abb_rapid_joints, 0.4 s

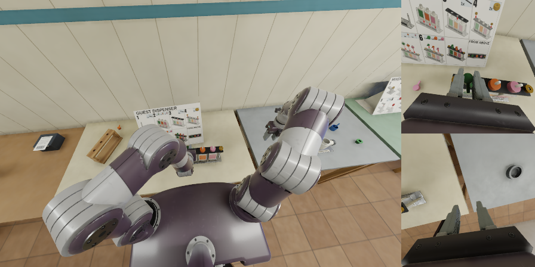R joints 41 16 43 78 0 42 145, 368 -455 1068, 0 1 -100, -10 -99 -1, 38. L joints -46 -1 74 101 -135 47 -5, 387 14 1033, 78 -6 -63, -8 -100 0, 22. Torso joints 845. Base. Camera 12 -12 1709, 56 -8 -82, -14 -99 0
T_ROB_R: MoveAbsJ [41.0,16.5,43.3,78.2,0.3,42.3,144.8], vmax, fine, tool0;
T_ROB_R: g_MoveTo 38.3;
T_ROB_L: MoveAbsJ [-46.3,-1.0,74.2,100.9,-134.7,46.9,-5.5], vmax, fine, tool0;
T_ROB_L: g_MoveTo 22.2;
Set_torso [844.8];
Set_base [0.0,0.0,0.0];

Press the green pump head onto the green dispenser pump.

T_ROB_R: MoveAbsJ [41.0,16.4,43.3,78.3,0.3,42.2,144.8], vmax, fine, tool0;
T_ROB_L: MoveAbsJ [-44.2,-1.0,75.4,98.3,-145.6,45.0,-4.9], vmax, fine, tool0;
T_ROB_L: g_MoveTo 0.1;
